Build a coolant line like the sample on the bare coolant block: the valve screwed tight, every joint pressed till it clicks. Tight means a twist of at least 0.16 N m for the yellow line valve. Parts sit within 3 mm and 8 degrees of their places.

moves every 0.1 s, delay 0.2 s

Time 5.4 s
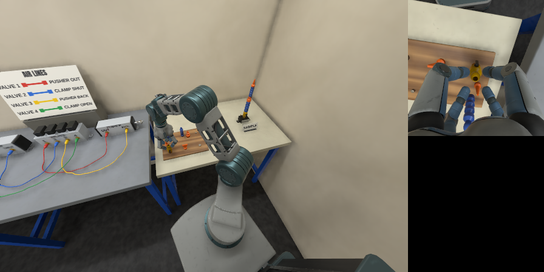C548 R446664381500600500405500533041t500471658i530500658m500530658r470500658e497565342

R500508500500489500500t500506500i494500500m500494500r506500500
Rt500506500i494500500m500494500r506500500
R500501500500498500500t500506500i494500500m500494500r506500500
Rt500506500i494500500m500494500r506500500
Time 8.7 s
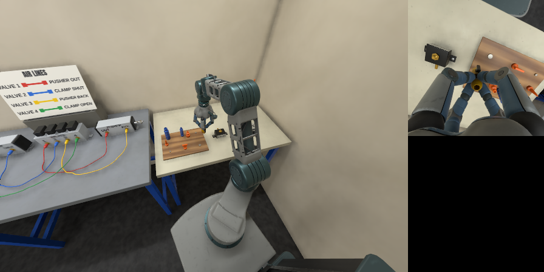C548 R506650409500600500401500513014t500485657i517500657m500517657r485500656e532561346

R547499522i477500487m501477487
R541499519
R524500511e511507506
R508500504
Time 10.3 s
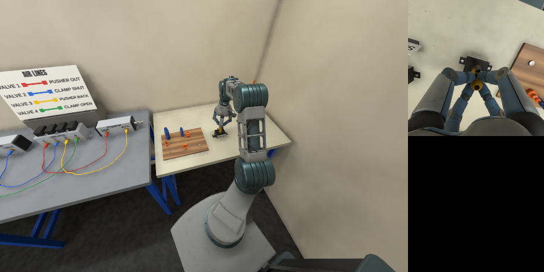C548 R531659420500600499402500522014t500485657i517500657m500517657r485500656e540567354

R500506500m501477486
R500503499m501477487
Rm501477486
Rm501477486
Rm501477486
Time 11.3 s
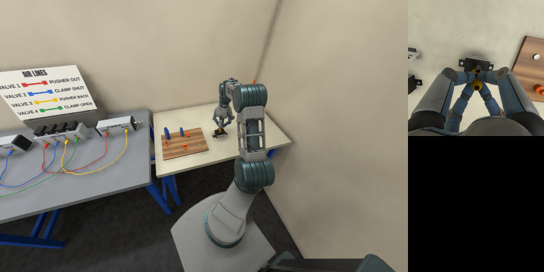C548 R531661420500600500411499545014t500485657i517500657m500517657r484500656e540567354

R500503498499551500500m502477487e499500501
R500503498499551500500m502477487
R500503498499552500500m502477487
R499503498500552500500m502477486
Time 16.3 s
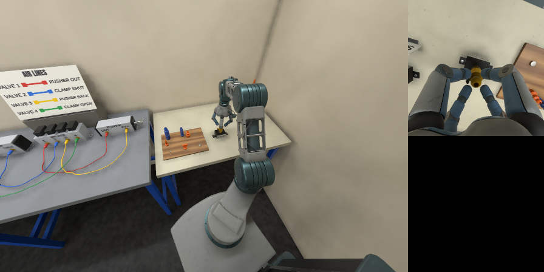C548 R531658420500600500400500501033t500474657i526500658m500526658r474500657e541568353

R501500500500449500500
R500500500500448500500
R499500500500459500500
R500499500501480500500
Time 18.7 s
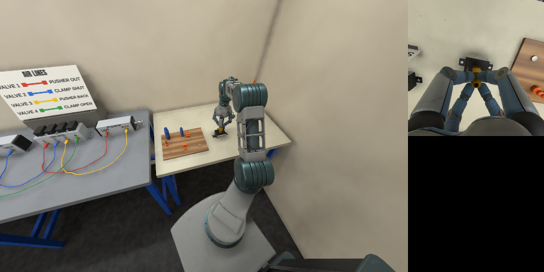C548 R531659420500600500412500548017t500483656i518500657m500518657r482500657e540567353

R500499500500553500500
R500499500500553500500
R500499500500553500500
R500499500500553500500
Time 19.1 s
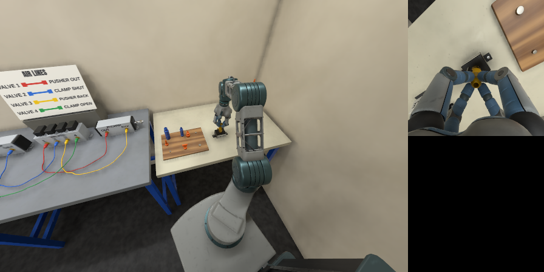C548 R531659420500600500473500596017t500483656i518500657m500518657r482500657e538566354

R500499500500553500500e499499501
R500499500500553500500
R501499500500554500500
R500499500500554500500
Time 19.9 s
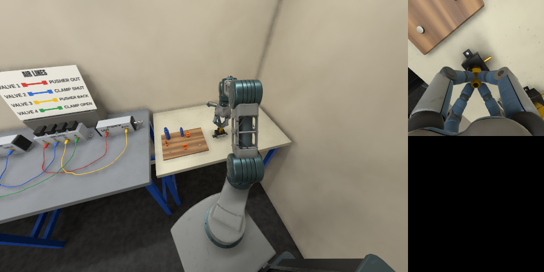C548 R531659420500600500594500535017t500483656i518500657m500518657r482500657e536564355

R500499500500553500500
R500499500500553500500
R500499500500554500500
R500499499500553500500
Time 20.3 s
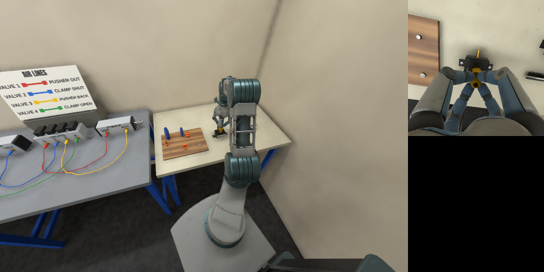C548 R531659420500600500586500449017t500483656i518500657m500518657r482500657e534563355

R500499499500549500500
R500499500500531500500
R500499500500512500500
Rt500511495i479500488m500480489r519500489
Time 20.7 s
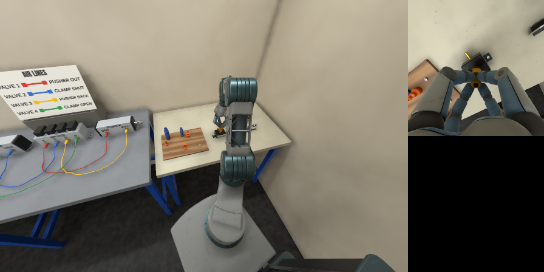C548 R531659420500600500537500407017t500483656i518500657m500518657r482500657e531562355

Rt500509496i483500490m500484491r516500491
Ri483500491
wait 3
R500498500
hold
hold
Rt500505498i491500496m500491496r508500496
R500498499500497500500t500499500i501500500m500499500r501500500
R500498499500488500500t500498500i502500500m500502500r498500500
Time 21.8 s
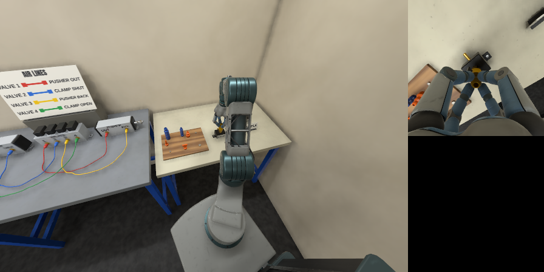C548 R531659420500600500535500406018t500482657i518500657m500519657r482500657e531562355

R500499500500476500500t500496500i504500500m500504500r496500500
R500500500500462500500t500494499i506500499m500506499r494500499
R500500500500452500500t500495500r495500500e508502499
R500500500500448500500m500503500
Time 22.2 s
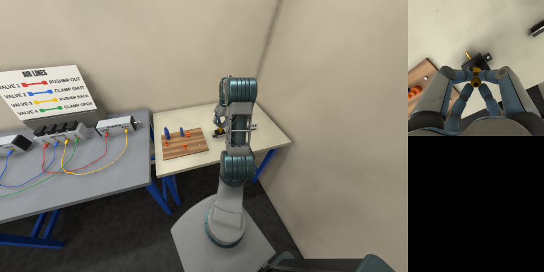C548 R531659420500600500558500418025t500479657i521500658m500522658r478500657e532563355

R501500499500447500500
R499500500500447500500
R499500500500447500500
R500500500500447500500
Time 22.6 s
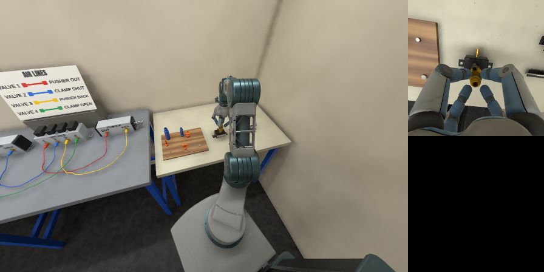C548 R531659420500600500596500472032t500475657i526500657m500526657r474500657e534563355

R501500500500447500500
R500500500500447500500e507504499
R500500500500447500500
R500500500500447500500
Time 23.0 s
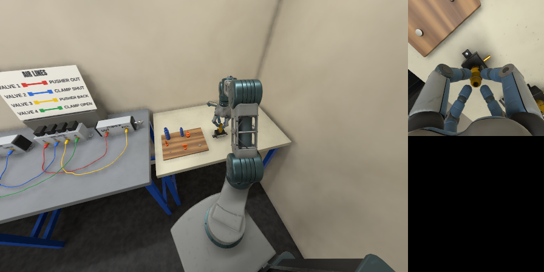C548 R531659420500600500587500549033t500475657i526500657m500526657r474500657e536564355

R499500500500447500500
R500500500500447500500
R501500500500447500500
R500500500500447500500
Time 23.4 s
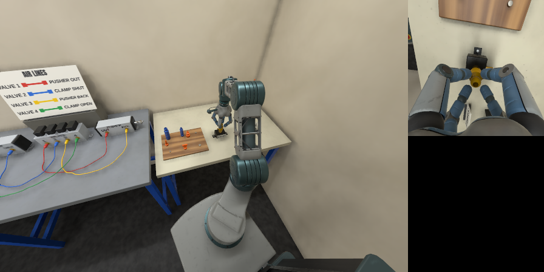C548 R530659420500600500526500596033t500475657i526500657m500526657r474500657e538565354

R499499500500447500500
R500499500500447500500e504504500
R500500500500447499500
R500501500500447499500
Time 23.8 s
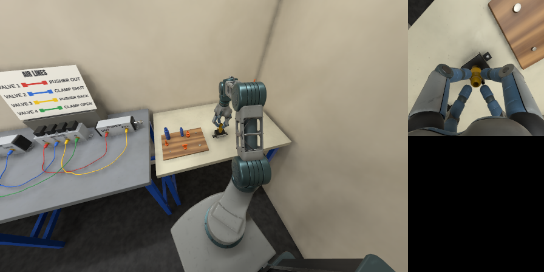C548 R530659420499600500441500581033t500475657i526500657m500526657r474500657e540566354

R500500500500447500500
R500500500500447500500
R500500500500447500500e504505498
R499500500500447500500
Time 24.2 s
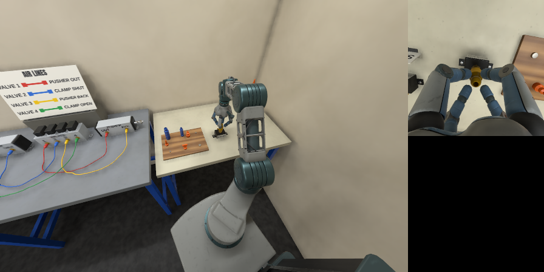C548 R531659420500600500401500515033t500475657i526500657m500526657r474500657e540567354

R500500499500447500500
R500499500500447500500
R500500500500450500500
R500500500500469500500
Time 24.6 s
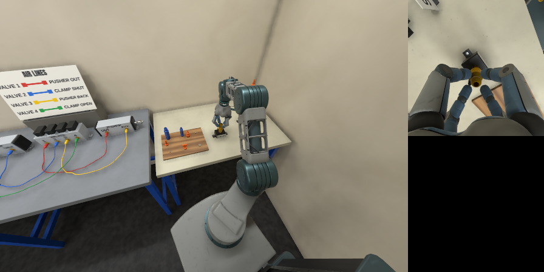C548 R530659420500600500420500440033t500475657i526500657m500526657r474500657e541569353

R500500500501489500500
hold
R500500500500500500500
R500500500
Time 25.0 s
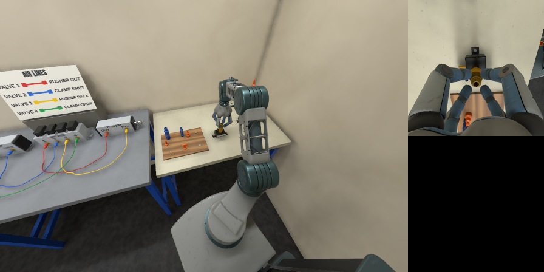C548 R531659420500600500448500415033t500475657i526500657m500526657r474500657e542569353

hold
hold
hold
hold
R500501500
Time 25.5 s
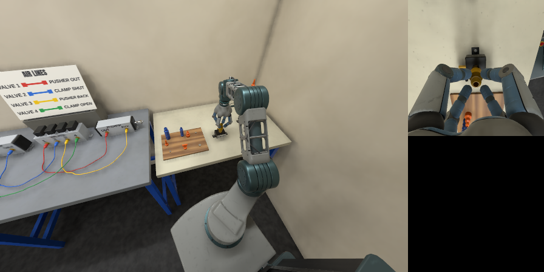C548 R531659420500600500448500415033t500475657i526500657m500526657r474500657e542569353

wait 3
Rt500504500i496500500m500495500r505500500
R500499500500501500500
Rt500504500i496500500m500495500r505500500
R500500500t500504500i496500500m500495500r505500500
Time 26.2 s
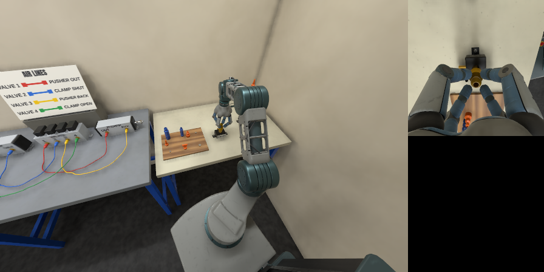C548 R531659420500600500448500415029t500477657i524500657m500524657r476500657e542569353

Rt500504500i496500500m500495500r505500500
R500500500500503500500t500504500i496500500m500499500r502500500
R500500500500513500500t500499500i498500500r499500499
R500501500500524500500t500505497i492500496m500490495r510500495
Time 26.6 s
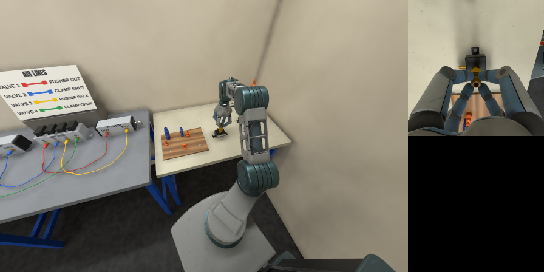C548 R531659420500600500446500416020t500481658i520500658m500520658r481500658e542569353

R500501500500537500500t500511494i484500491m500480490r519500490
R500500500500548500500t500516492i477500487m500475486r525500486e500500500
R500500500500552500500r524500487
R500499500500553500500t500514493
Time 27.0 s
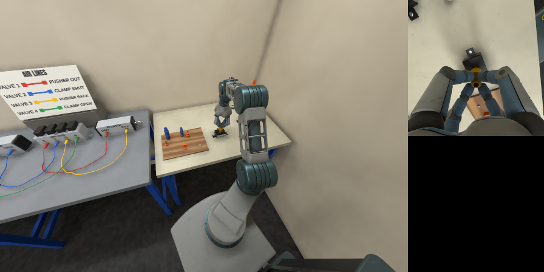C548 R531659420500600500411500454017t500482656i518500657m500518657r482500657e541569353

R500499500500553500500
R500499500500553500500
R500499500500554500500
R500500500500554500500
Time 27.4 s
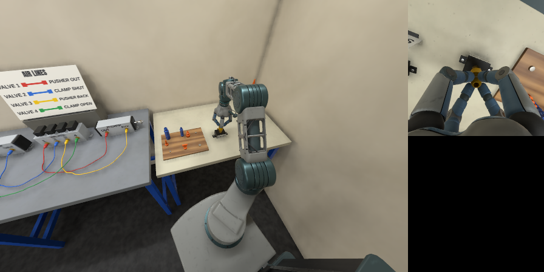C548 R531659420500600500402500521017t500482656i518500657m500518657r482500657e541568353

R500499500500553500500e499499501
R500499500500553500500
R500500500500553501500
R500500500500553501500
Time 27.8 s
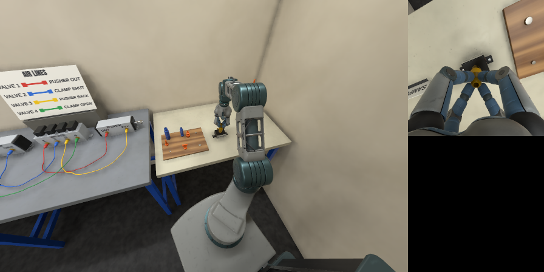C548 R531659420500600500447500585017t500482656i518500657m500518657r482500657e539567354

R500499500500553500500
R500499500500553500500
R500499500500553500500
R500499500500553501500e499500501
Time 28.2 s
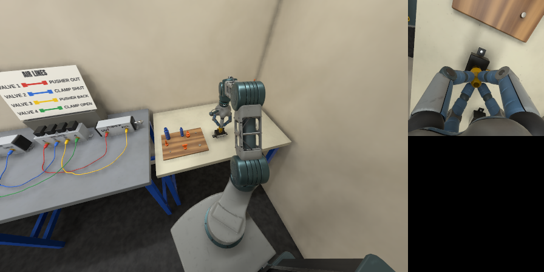C548 R531659420500600500532500595017t500482656i518500657m500518657r482500657e537565354

R500499500500554500500
R500499500500554500500
R500499500500553500500
R500499500500553500500
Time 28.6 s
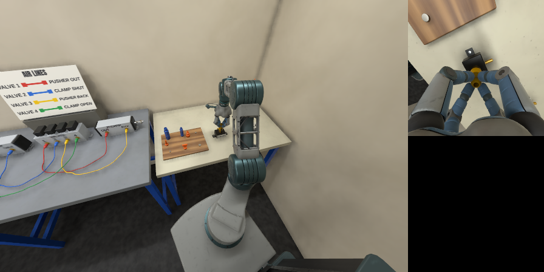C548 R530659420500600500586500552017t500482656i518500657m500518657r482500657e536564354

R500500500500553500500
R500499500501553500500e498498500
R500499500501553500500
R500499500500553500500
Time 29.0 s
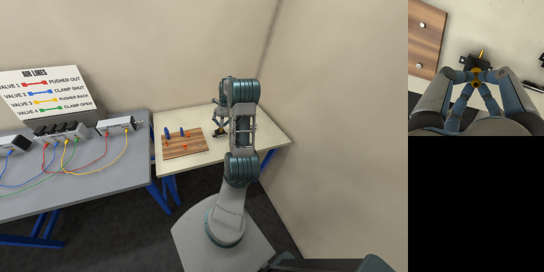C548 R531659420500600500597500476017t500482656i518500657m500518657r482500657e534563355

R500499500500553500500
R500499500500550500500
R500499500500532500500
hold
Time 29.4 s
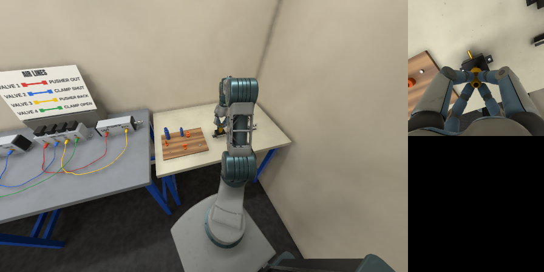C548 R530659420500600500544500410017t500482656i518500657m500518657r482500657e532563355

Rt500511495i481500490m499479489r520500490
Rt500509496i485500492m499483491r516500492
Rm499483491
Rm499483491
Rt500505498i492500496m500491496r509500496
Rt500501500i499500500m500499500r501500500
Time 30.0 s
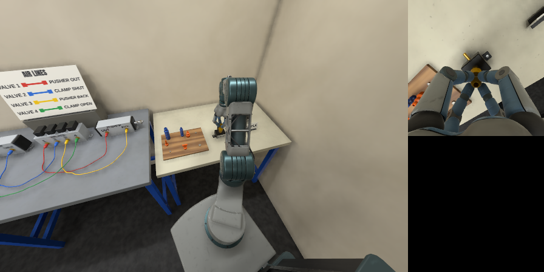C548 R530659420500600500534500406018t500482657i518500657m500518657r482500657e531563355

R500500500500493500500t500498500i502500500m500502500r498500500
R500500500500482500500t500496500i504500500m500504500r496500500
R500500500500469500500t500494499i506500499m500506499r494500499
R500500500500457500500t500495500i505500500r494500500e507502498
R500500500500450500500r496500500
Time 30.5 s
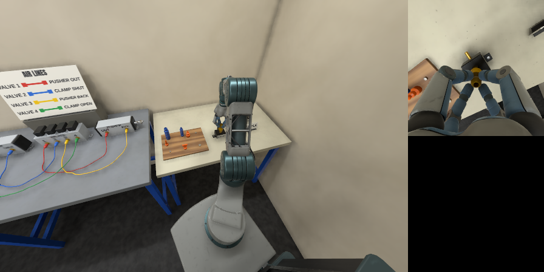C548 R530659420500600500557500418026t500478657i523500657m500523658r478500657e532563355

R501500499500447500500m500501500
R500500500500446500500
R500500500500447500500
R501500500500447500500
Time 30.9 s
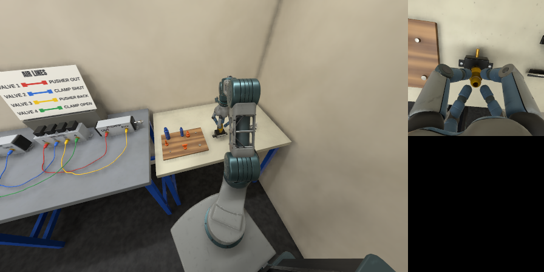C548 R531659420500600500596500471032t500475657i525500657m500526657r474500657e534563355

R500500500500447500500
R499500500500447500500
R500500500500447500500e508504499
R500500500500447500500
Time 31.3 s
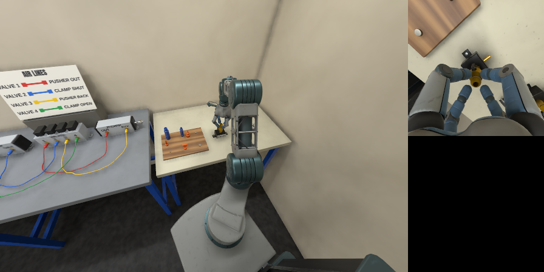C548 R531659420500600500588500548032t500475657i525500657m500526657r474500657e535564355

R501500500500447500500
R499500500500446500500
R500500500499447500500
R500499500499447500500
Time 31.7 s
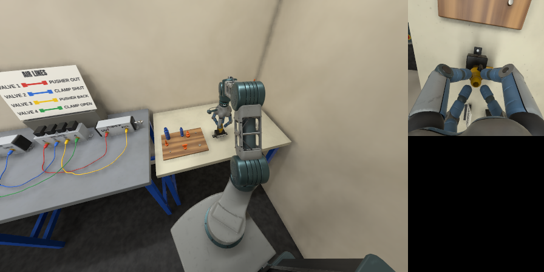C548 R531659420500600500527499596032t500475657i525500657m500526657r474500657e538565354

R500500500500447500500
R500500500500447500500
R500500500500447500500
R500500500500447500500e505505498
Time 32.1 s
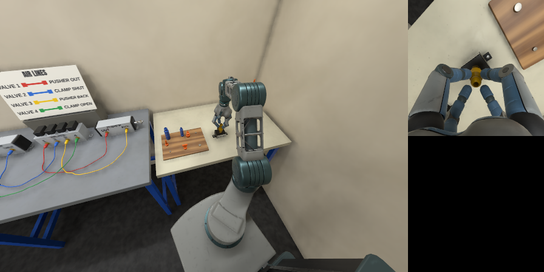C548 R531659420500600500442500581032t500475657i525500657m500526657r474500657e539566354

R499500500500447500500
R500500499500447500500
R500500500500446500500
R500500500500446500500
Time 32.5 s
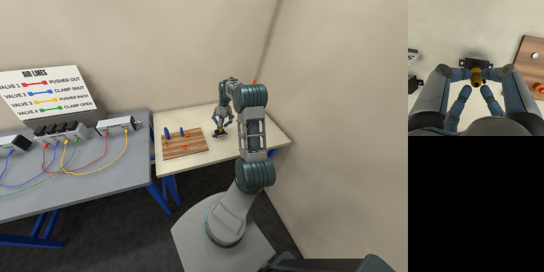C548 R531659420500600500403500525032t500475657i525500657m500526657r474500657e540568354

R500500500500447500500
R500500500500447500500
R500499500501447500500
R500500500501459500500
